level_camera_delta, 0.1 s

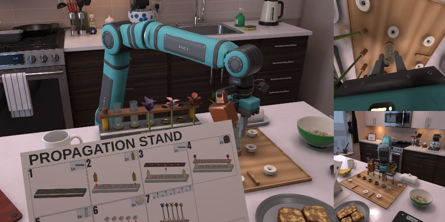R 213 492 911, 0 100 0, 63 0 -78, 27. Camera 582, 0 42 91, 100 1 0

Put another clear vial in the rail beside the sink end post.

R500495501500500500497
